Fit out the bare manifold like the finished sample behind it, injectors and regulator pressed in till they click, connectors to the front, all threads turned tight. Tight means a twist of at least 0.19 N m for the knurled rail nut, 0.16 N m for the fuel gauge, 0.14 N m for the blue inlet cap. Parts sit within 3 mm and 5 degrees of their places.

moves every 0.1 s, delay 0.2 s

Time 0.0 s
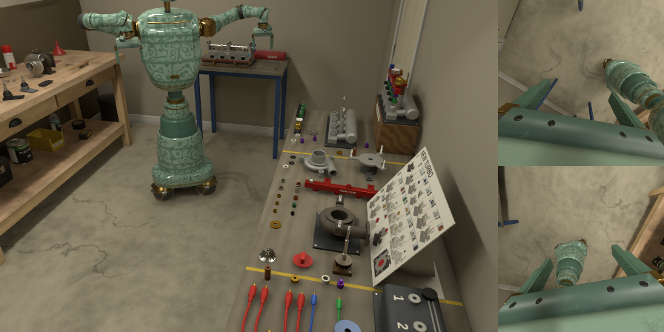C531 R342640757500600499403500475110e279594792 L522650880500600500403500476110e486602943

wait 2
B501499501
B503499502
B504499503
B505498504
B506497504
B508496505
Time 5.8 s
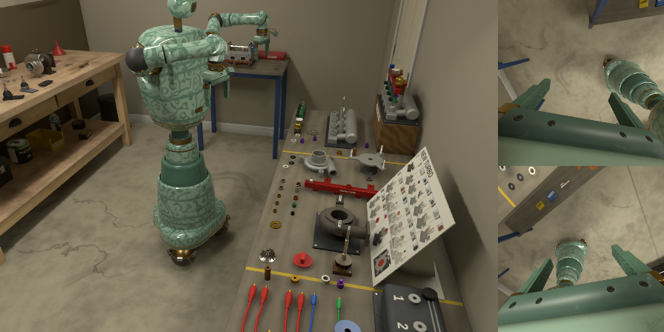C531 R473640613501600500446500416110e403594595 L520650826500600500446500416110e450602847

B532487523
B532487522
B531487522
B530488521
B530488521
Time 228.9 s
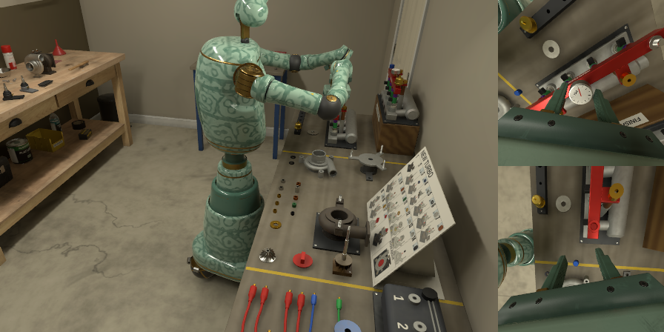C531 R597669660499597526600500505053e574633580 L613671707500600500572500569049e561637753

L499500500500445500500
L500499501500445499500e500489505
L500499500500445499500
L499500499499445500500
L499499500499444500500
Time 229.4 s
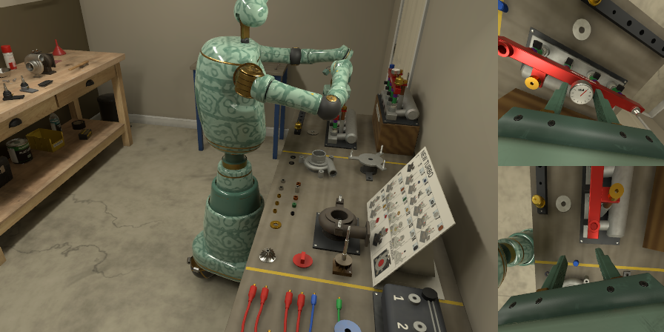C531 R597669660499597526600500505053e574633580 L613671707500600501477500597049e561629756

L499499501500445500500
L499499500500445500500
L500499499500445500500
L500499500500445500500
L499499500500445500500
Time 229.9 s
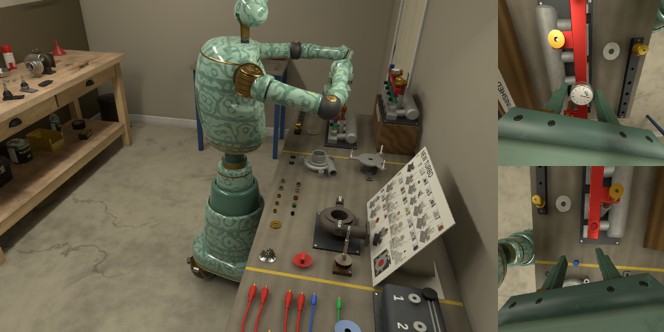C531 R597669660499597526600500505053e574633580 L613671707500600500404500528049e561621758

L499500500500444500500
L499500500500445500500
L499499500500445500500
L499499500500445500500
L500499500500445500500
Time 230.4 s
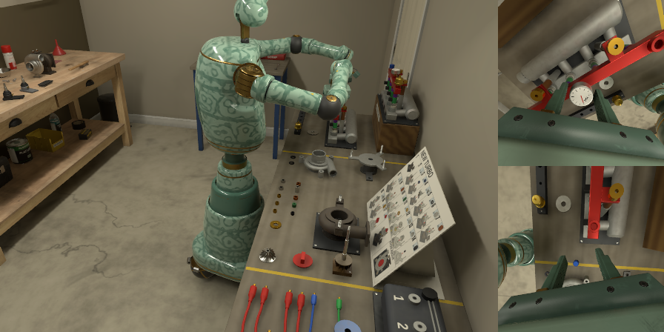C531 R597669660499597526600500505053e574633580 L613671707500600500428500431049e561614758

L500499499500445500500
L499499499500445500500
L499499500500445500500
L499499500500444500500
L499500500500444500500
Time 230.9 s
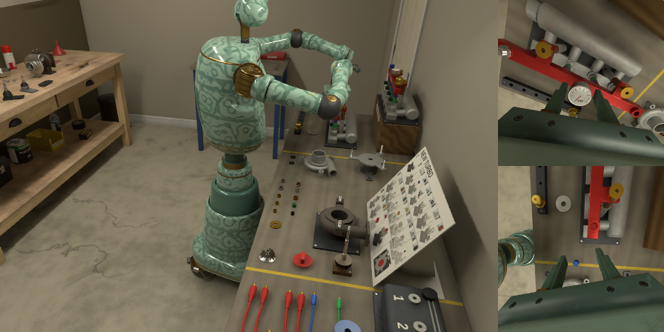C531 R597669660499597526600500505053e574633580 L613671707500600500523501403049e561606756

L499500500500445500500
L500499500500445500500
L500499500500445499500
L499499500500458499500
L499499500500480500500
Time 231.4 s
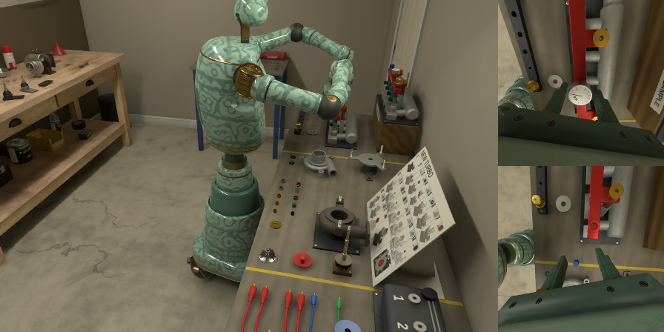C531 R597669660499597526600500505053e574633580 L613671707500600500596500472049e561598754

hold
hold
L499500499500500500460
L499500499500500500460
L499499500500500500460
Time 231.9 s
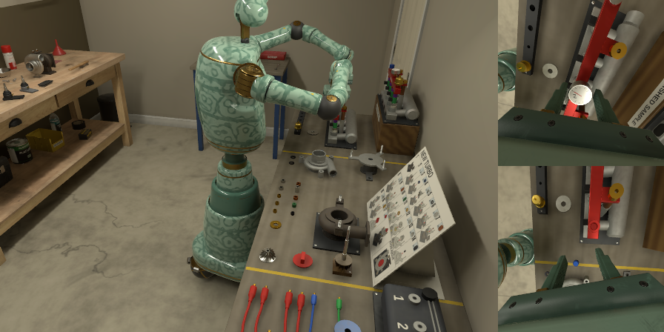C531 R597669660499597526600500505053e574633580 L613671707500600500599500489047e560597753

L501499500500500500490
L501499500500500500490
L500499500500500500490
hold
hold
hold
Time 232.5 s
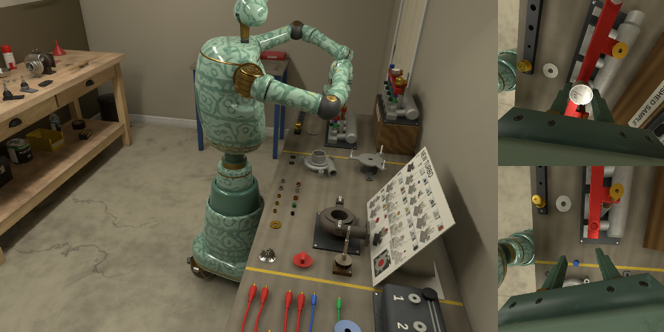C531 R597669660499597526600500505053e574633580 L613671707500600500599500489039e560597753

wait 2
L501499500500524500500
L501499500500547500500
L501499500499555500500
L501499500499556500500
L501499500499556500500
L501499500499556500500
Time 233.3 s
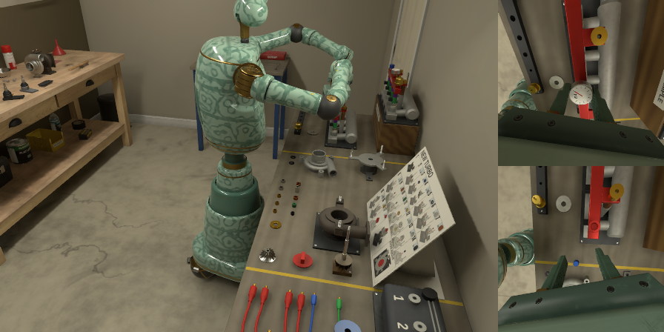C531 R597669660499597526600500505053e574633580 L613671707499600500573501431039e561603756

L502499500499556500500
L502499500499556500500
L502499499499556500500
L502499499499556500500
L502499499499556500500
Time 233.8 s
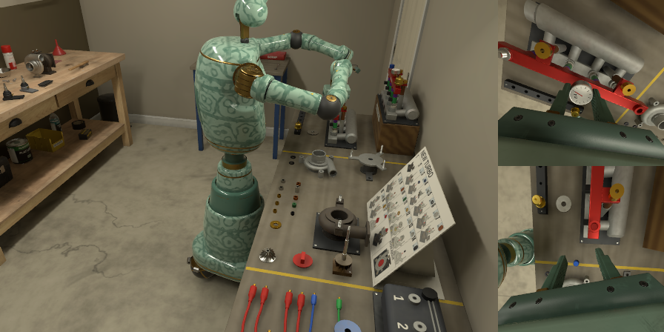C531 R597669660499597526600500505053e574633580 L613671707499600501477500403039e561611758

L502499499499556500500
L502499499499556500500
L501499498499556500500
L501499498499556500500
L501499498500556501500
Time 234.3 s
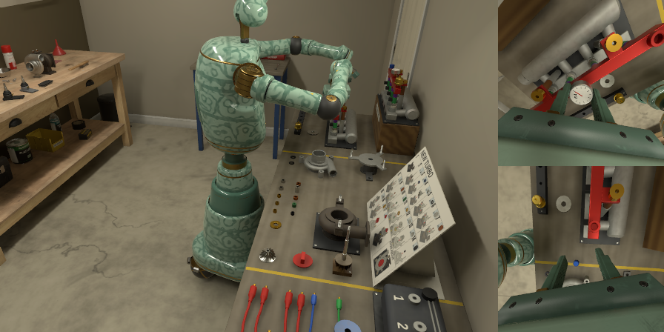C531 R597669660499597526600500505053e574633580 L613671707500600501404500471039e561619758

L501499498500556501500
L501499498500557501500
L500499498500557501500
L500499498500556501500
L500499499500556501500
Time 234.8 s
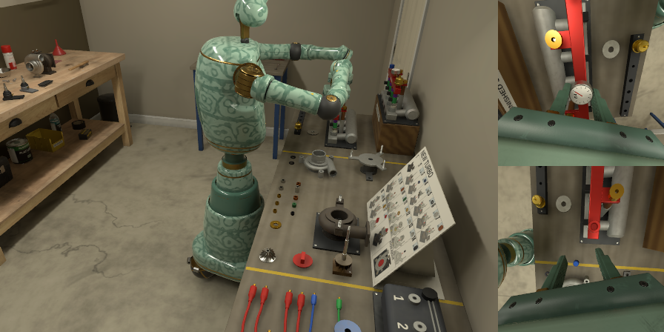C531 R597669660499597526600500505053e574633580 L613671707501600500427500568039e561627757

L500499499500556501500
L500499499501556500500
L500499499501556500500
L500499499501556500500
L500499500500556500500
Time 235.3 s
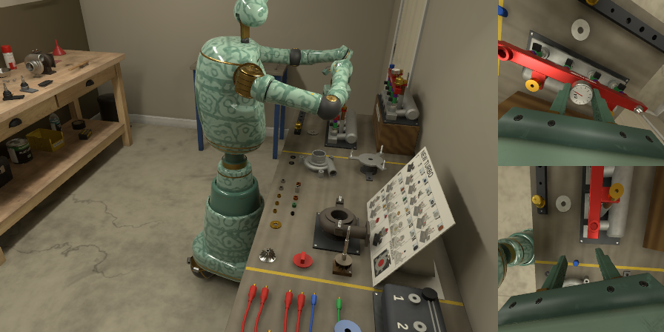C531 R597669660499597526600500505053e574633580 L613671707500600499523500597039e561634755

L500499500500556500500
L500499500501556500500
L500499500500556500500e499516490
L500499501500552500500
L501499501500532500500
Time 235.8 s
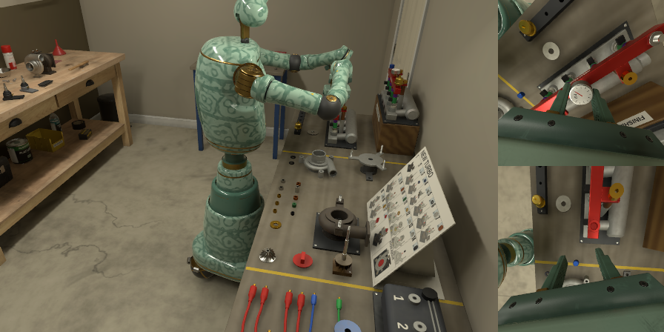C531 R597669660499597526600500505053e574633580 L613671707500600500596500529039e560641751

L501499501500512500500
hold
hold
L501499501500499500510
hold
